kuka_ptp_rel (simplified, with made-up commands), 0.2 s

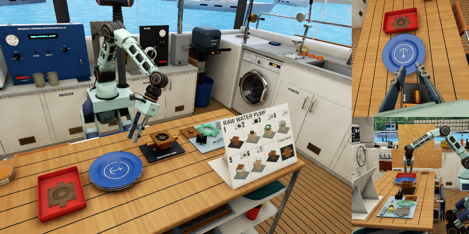R joints -4 34 14 89 -43 67 -66, 587 -12 142, 12 -50 -86, -98 -22 -1, 32. Torso joints 238. Base. Camera 1418 -263 745, -75 43 -50, 47 88 5

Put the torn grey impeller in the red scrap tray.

PTP_REL {A1 -5.89, A2 -3.72, A3 1.27, A4 9.06, A5 -9.08, A6 -6.43, A7 0.46}
